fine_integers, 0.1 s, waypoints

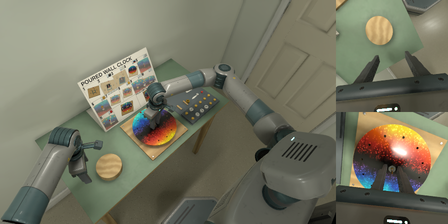R 600 -117 38, 0 0 -100, -15 99 0, 31. L 586 286 155, 0 0 -100, -90 44 0, 80. Base. Camera 198 318 980, 35 -47 -81, -73 -68 8
59991,-11718,3794,2285,-31290,3,3097,58558,28610,15498,16673,-26615,27,8003,0,0,0

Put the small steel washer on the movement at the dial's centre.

59991,-11718,4794,2168,-31346,-48,3085,58617,28549,15500,16695,-26563,-50,8003,-45,-1,-3
